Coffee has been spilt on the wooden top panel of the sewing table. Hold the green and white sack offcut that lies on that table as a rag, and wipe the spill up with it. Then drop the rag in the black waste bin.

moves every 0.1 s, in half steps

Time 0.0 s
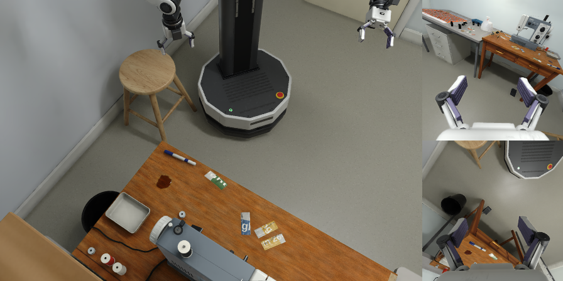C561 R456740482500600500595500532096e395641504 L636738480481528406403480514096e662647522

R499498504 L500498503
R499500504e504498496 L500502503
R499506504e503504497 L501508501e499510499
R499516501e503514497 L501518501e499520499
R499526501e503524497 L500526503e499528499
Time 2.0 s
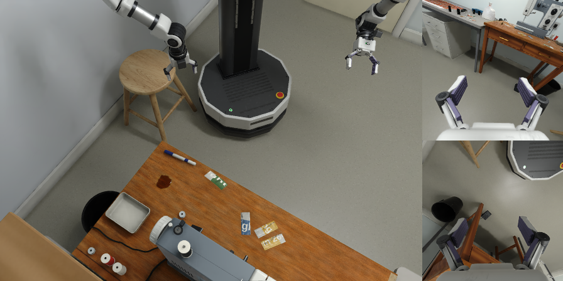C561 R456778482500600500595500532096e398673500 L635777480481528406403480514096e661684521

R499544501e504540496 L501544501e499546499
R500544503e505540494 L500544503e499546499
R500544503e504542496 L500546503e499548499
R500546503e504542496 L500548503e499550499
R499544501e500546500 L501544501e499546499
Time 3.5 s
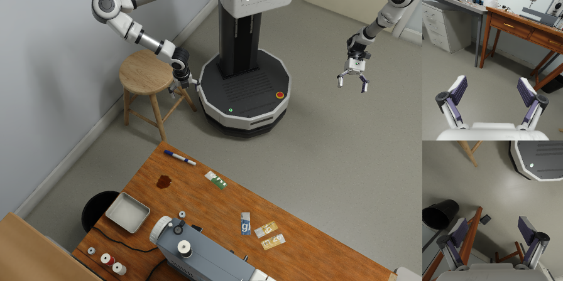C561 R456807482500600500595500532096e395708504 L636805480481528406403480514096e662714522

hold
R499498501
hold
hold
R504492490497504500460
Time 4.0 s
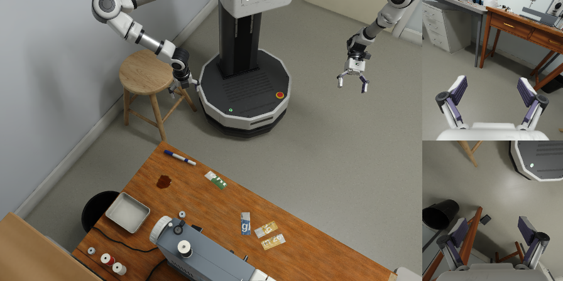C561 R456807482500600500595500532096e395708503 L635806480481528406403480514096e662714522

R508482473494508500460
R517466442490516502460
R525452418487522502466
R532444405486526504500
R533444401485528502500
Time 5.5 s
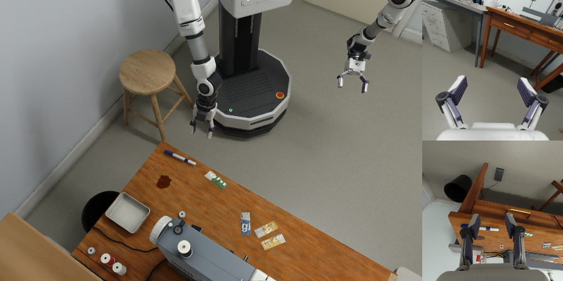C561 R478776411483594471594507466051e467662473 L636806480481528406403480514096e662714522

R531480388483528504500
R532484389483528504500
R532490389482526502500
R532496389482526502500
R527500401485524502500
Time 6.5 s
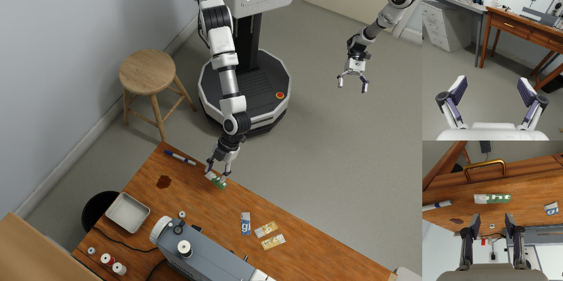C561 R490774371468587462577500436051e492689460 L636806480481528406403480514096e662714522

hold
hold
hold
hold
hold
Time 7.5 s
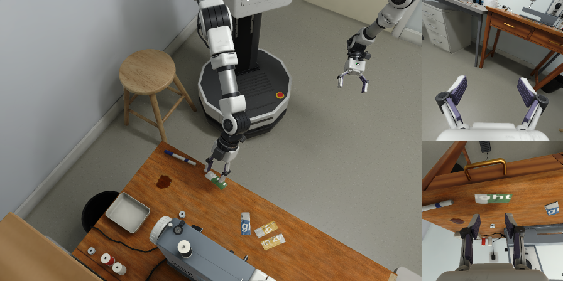C561 R489774371468587462577500436051e492688460 L636806480481528406403480514096e662714522

hold
R500516500
R501534501
R501546501500498500500
R501542501
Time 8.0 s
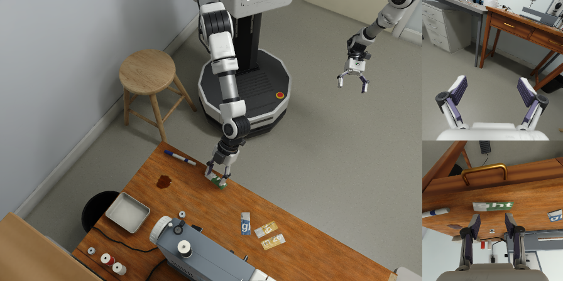C561 R490781371468587462577500436051e493693459 L636806480481528406403480514096e662714522

R500532503
R500518503
R499510501
R499508501
R497510503
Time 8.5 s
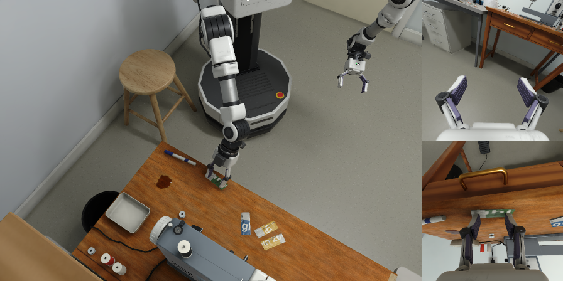C561 R490785371468586461577500437051e493696458 L636806481481528406403480514096e662714522

hold
hold
R497510503503500500490
R494510503503500500490
R494510503500500500490
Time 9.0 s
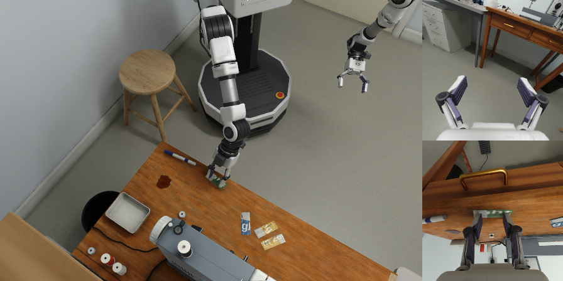C561 R490785371468587461577500437042e493697458 L636806481481528406403480514096e662714522

R493510502500500500490
R493510502501500499490
R493510502501500499490
R493510502500500500490
R493508502500500500490
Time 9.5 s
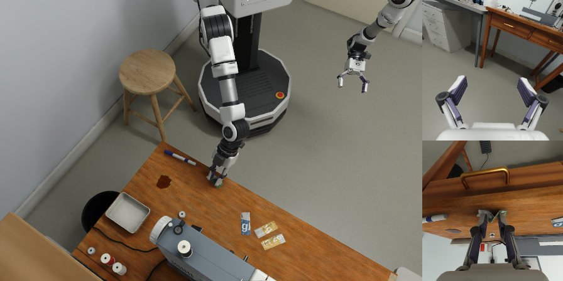C561 R489785371468586461578501437019e493696458 L636806481481528406403480514096e662714522

R493492502500500497490
R490472502501500499492
R483448501500500500494
R480436504
R485454502499502499495
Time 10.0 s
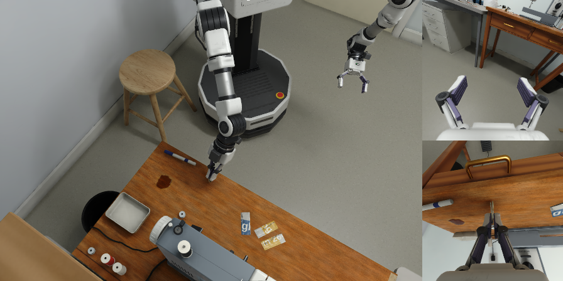C561 R486775371468587461578500437003e490690459 L636806480481528406403480514096e662714522

R493482502
R499498501500500500500
R499500501
hold
R493494505
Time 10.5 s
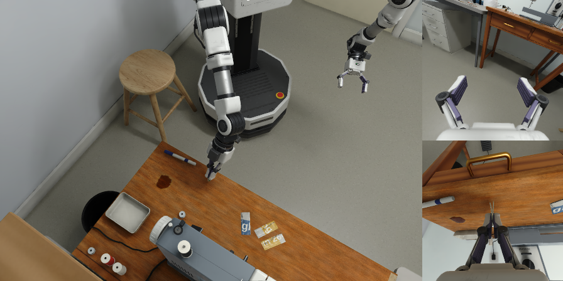C561 R486774370468587461577500437003e489688460 L636806480481528406403480514096e662714522

R483488507500498500500
R461478511499492501500
R434470513497488503500
R412472517496484502500
R403484521496484502500
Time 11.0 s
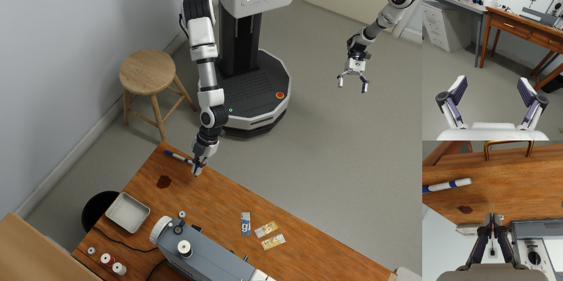C561 R471769373471585457583500444003e479680462 L636806481481528406403480514096e662714522

R401498521496484504500
R405512519496484504500
R424532515496486504500
R452554511496486502500
R478560507497490503500
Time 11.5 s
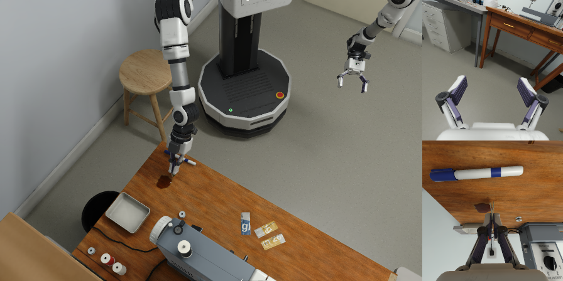C561 R453777376475583450590500455003e460679464 L636806481481528406403480514096e662714522

R492546503
R499532504
R500526506
R500524503
R500512503
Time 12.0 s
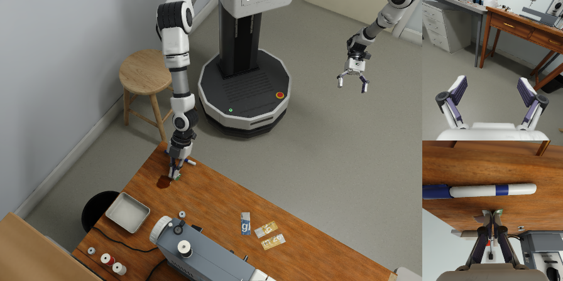C561 R453784376475583450590501456003e461685461 L636806480481528406403480514096e662714522

hold
hold
R499506504501500499500
hold
hold
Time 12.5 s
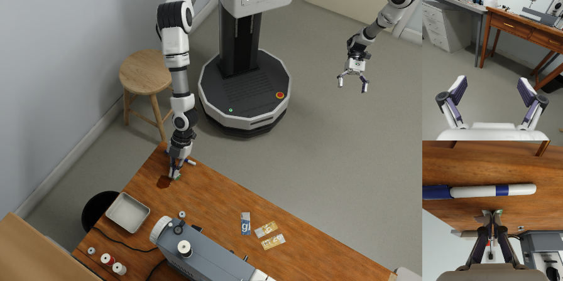C561 R453784376475583449590500457003e461685461 L636806481481528406403480514096e662714522

R495504493
R489504482
R480504463
R470504446
R467504438
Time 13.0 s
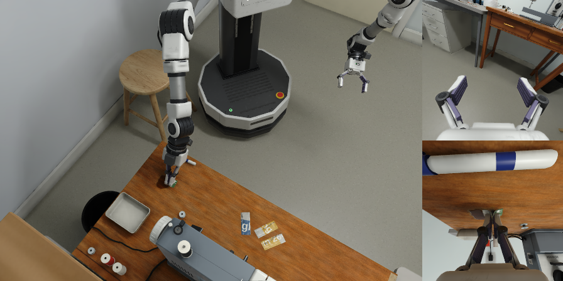C561 R448784368475583450590500456003e461691459 L636806481481528406403480514096e662714522

R466504442
R463504472
R464504510
R482504543
R507504561
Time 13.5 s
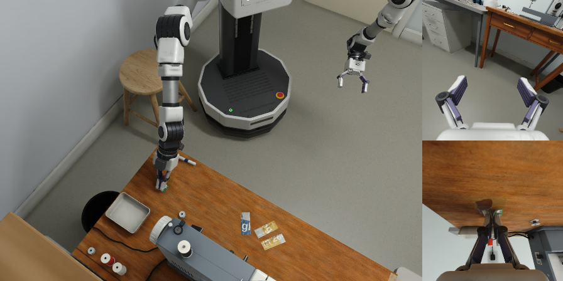C561 R442784367475582449590500457003e458695459 L636806480481528406403480514096e662714522

R522504571
R522504568
R497504545
R468504514
R456506480
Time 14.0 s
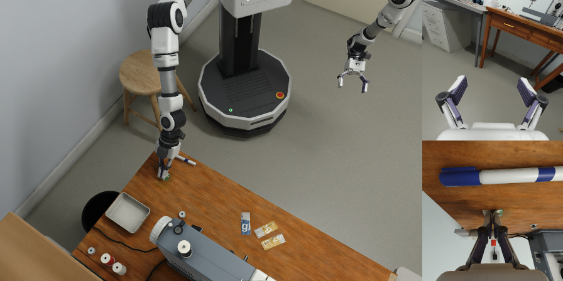C561 R441784376476583450590500457003e453686463 L636806481481528406403480514096e662714522

R459506453
R466504439
R470504438
R475504450
R484504467
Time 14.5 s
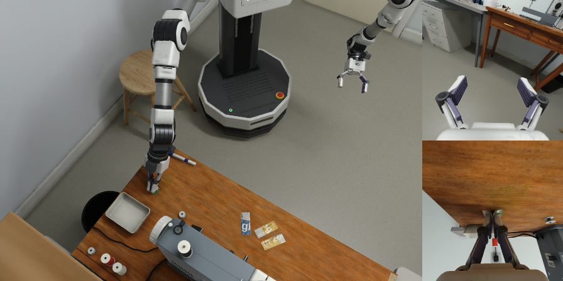C561 R434784363475583450590500456003e455700459 L636806480481528406403480514096e662714522

R492504485
hold
hold
hold
R496492504
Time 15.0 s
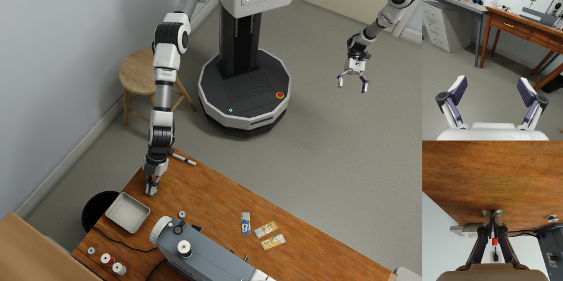C561 R433784361475583450590500457003e456703458 L636806481481528406403480514096e662714522

R490474505
R474446511499506501500
R454424521497510503500
R431428529496516502500
R414446533497518503500
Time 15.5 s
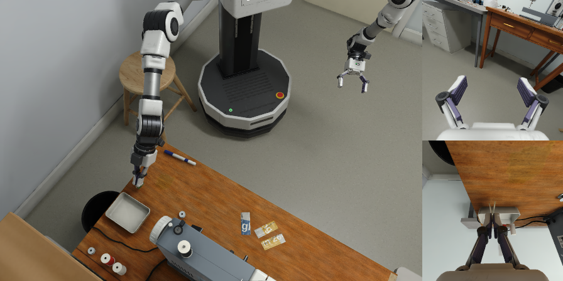C561 R422771365471582450586500450003e449693462 L636806481481528406403480514096e662714522

R403472536497520503500
R400488536496520504500
R399502538496522504500
R400508536496522504500
R400518536496520504500
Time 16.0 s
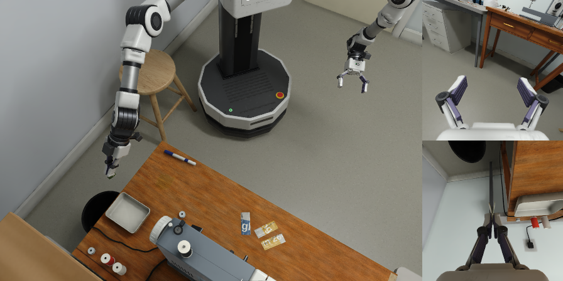C561 R397770373460579454577501436003e436692468 L635806480481528406403480514096e662714522

R403526536495520506500
R406534536495520506500
R410540534496520504500
R411546533496520504500
R415546531496520504500
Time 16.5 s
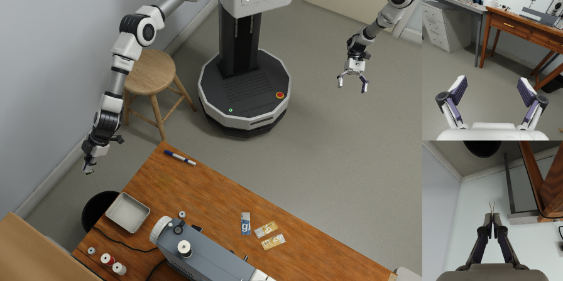C561 R373781382450576459564501423003e428703470 L635806480481528406403480514096e662714522

R422544530496518504500
R436538526496516504500
R454528521497510503500
R471516514497506503500
R488504508499504501500
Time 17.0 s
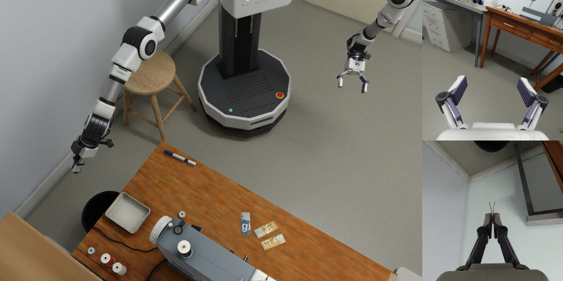C561 R359789386445574463556500417003e427717469 L635806480481528406403480514096e662714522

R497498506
hold
hold
hold
hold
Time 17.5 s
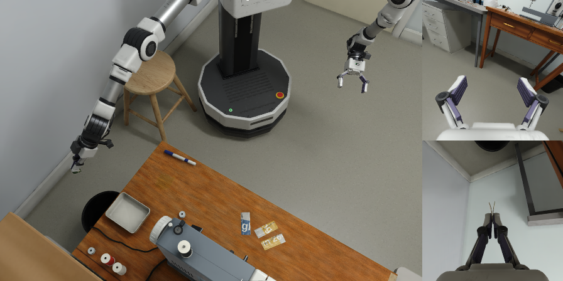C561 R359789386444574463556500417003e427718469 L635806480481528406403480514096e662714522

hold
R503500506 L501502501
R503506506e503514497 L501508501e499510499
R503514503e503522497 L500516503e499518499
R503520503e503530497 L500524503e499526499
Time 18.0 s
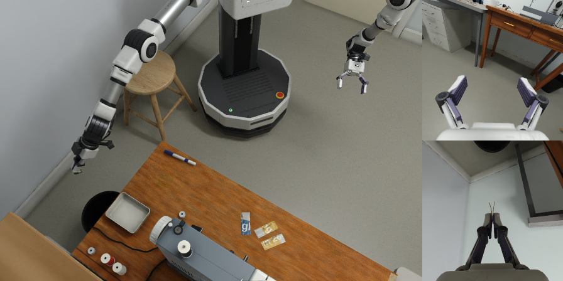C561 R359792386444574463556500417003e427720469 L635808480481528406403480514096e662716522

R502526504e501536499 L501530501e499532499
R502534504e501542499 L501536501e499538499
R502540504e501550499 L501542501e499546499
R502546504e504556498 L500548503e497552497
R502554504e506562497 L500556503e494558495
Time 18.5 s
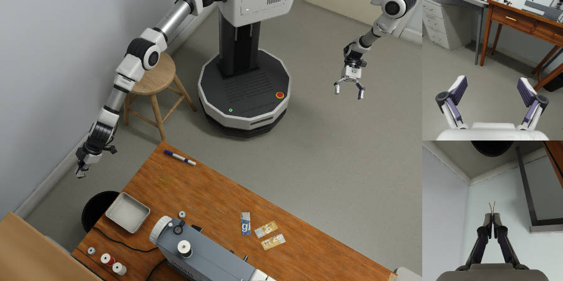C561 R359803386444574463556501417003e427730469 L635819481481528406403480514096e662726522

R503552503e506562497 L501556501e493558493
R503546503e504554498 L501550501e496552496
R502542504e503550500 L501546501e497548497
R502542504e501550499 L500544503e499546499
R502544504e504554498 L500546503e497548497
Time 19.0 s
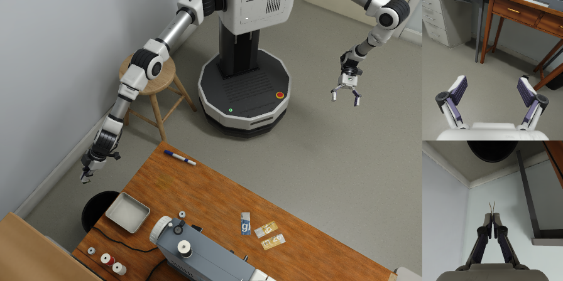C561 R359815386444574463556500417003e427744469 L635832480481528406403480514096e661739521

R503540503e504550498 L501544501e497546497
R503538503e501546499 L501542501e497544497
R503540503e501546499 L501542501e497544497
R502540504e501548499 L500542503e499544499
R502542504e501550499 L500544503e497548497
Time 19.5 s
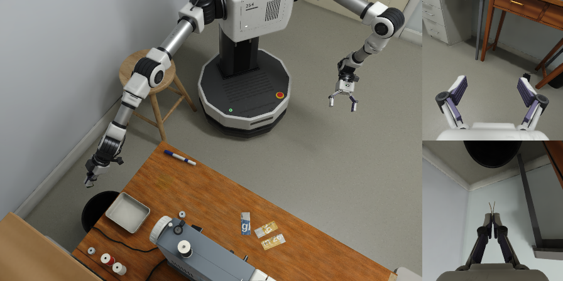C561 R359827386444574463556500417003e427755469 L636843481481528406403480514096e661751521

R502538504e501544499 L501540501e499542499
R502536504e501544499 L501540501e499542499
R502536504e501544499 L500540500e499542499
R502542504e501550499 L499544501e497546497
R503542503e501550499 L501544501e499546499
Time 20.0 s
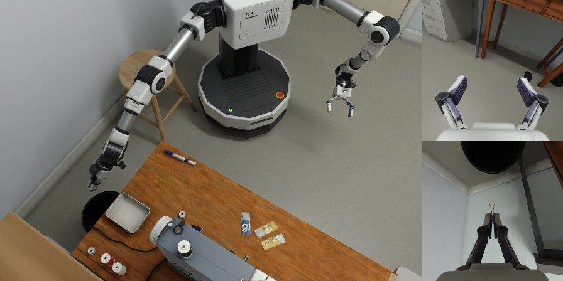C561 R359838386444574463556500417003e427766469 L635854480481528406403480514096e661761521

R503544503e504552498 L501546501e497550497
R503538503e501546499 L501542501e499544499
R502540504e501548499 L500544503e499546499
R502540504e501548499 L500542503e499544499
R502540504e501548499 L500542503e497544497
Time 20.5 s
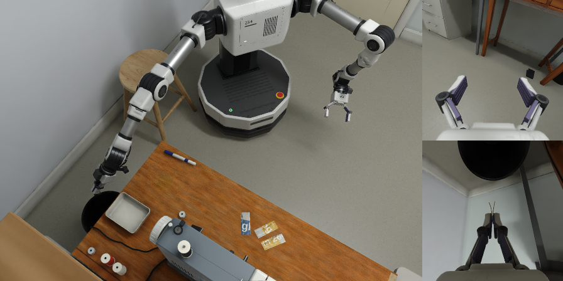C561 R359849386444574463556500417003e427777469 L636866481481528406403480514096e661773521

R500536503e501546499 L500538500e497542497
R500538503e501548499 L500542500e497544497
R502542504e501550499 L500544500e499548499
R503544503e501550499 L501546501e499548499
R503540503e501548499 L501544501e499546499
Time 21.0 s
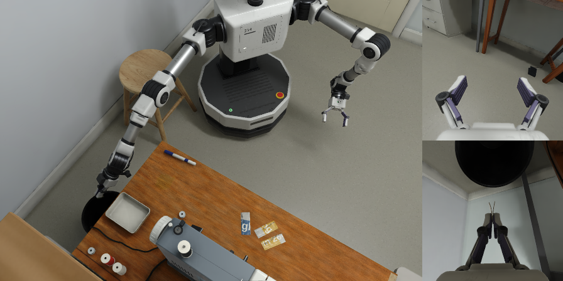C561 R359860386444574463556500417003e427788469 L636877480481528406403480514096e661784521

R503540503e501548499 L501544501e499546499
R503542503e501548499 L500544503e499546499
R500542503e501550499 L500544503e499548499
R500542503e501550499 L500544500e499546499
R500540503e501548499 L500544500e499546499
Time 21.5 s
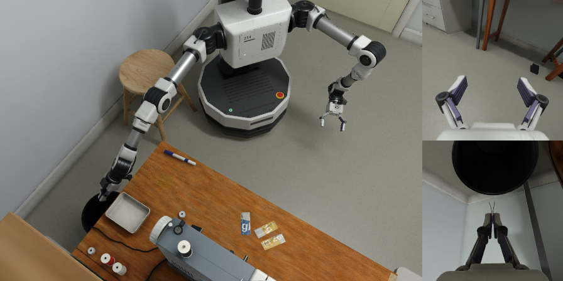C561 R359871386444574463556500417003e427800469 L636888480481528406403480514096e661795521

R503544503e501550499 L500546500e499550499
R502546504e501552499 L500548503e499550499
R503542503e501548499 L501544501e500548500
R501534501e500540500 L501536501e501540501
R500526503e500534500 L501530501e503534503
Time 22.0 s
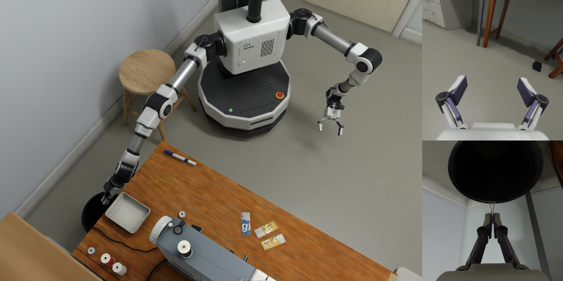C561 R360882386444574463556500417003e427811469 L636899481481528406403480514096e661807522

R500520503e500528500 L500524500e501526501
R502512504 L500516500
R502506504
hold
hold
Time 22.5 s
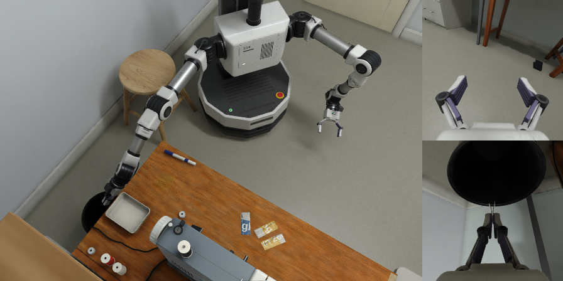C561 R359885386444574463556500417003e427815469 L636902480481528406403480514096e662810522

hold
R501496501500500500540
R501496501500500500540
R503494503500500500540
R503492503499500501540
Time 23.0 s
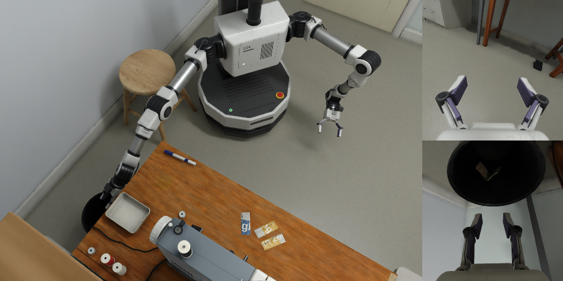C561 R360885386444574463556501417050e427815469 L636902480481528406403480514096e662810522

R500488503499500501540
R500476503500500500537
R500454503
R503420503
R503398503
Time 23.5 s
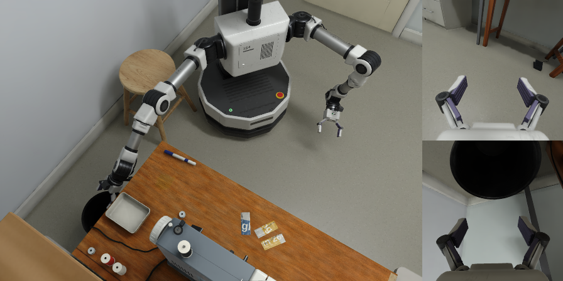C561 R359873386444574463556500417096e425806471 L636902480481528406403480514096e662810522

R503410503
R500440503
R500472503
hold
hold
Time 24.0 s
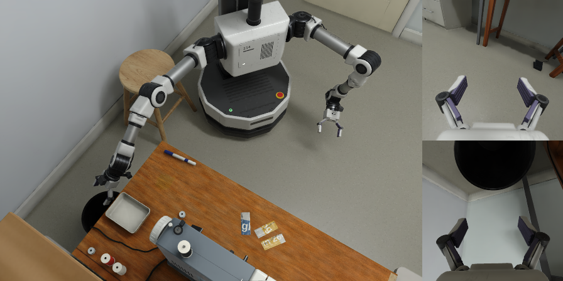C561 R359863386444574463556500417096e423797474 L636902480481528406403480514096e662810522

hold
hold
hold
R504494501
hold
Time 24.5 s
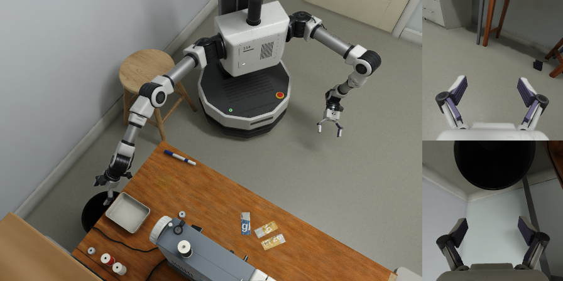C561 R360863386444574463556501417096e423797473 L636902480481528406403480514096e662810522

hold
R503498503
hold
hold
hold
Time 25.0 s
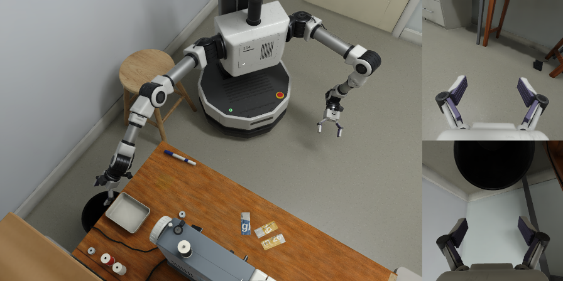C561 R360863386444574463556501417096e423797473 L636902480481528406403480514096e662810522

hold
hold
hold
hold
hold
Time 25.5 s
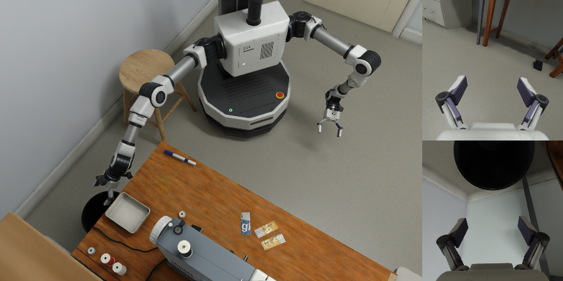C561 R360863386444574463556501417096e423797473 L636902480481528406403480514096e662810522

hold
hold
hold
hold
hold
